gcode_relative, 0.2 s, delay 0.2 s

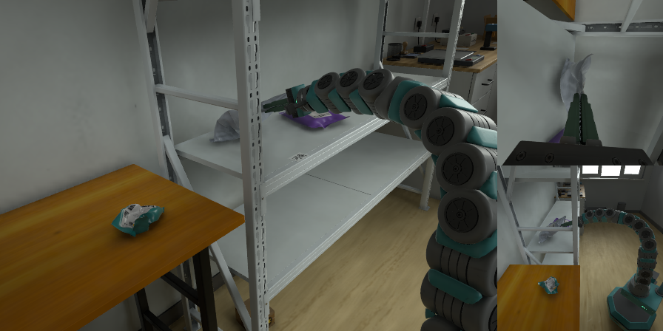R 331 -638 931, 65 -69 -32, 23 -23 95, 1. Camera 418 423 1244, -2 -91 -42, -100 4 -5

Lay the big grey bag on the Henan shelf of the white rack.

G91 G1 X-6.4 Y6.2 Z-32.7 A3.8 B3.8 C0.0 S2.5
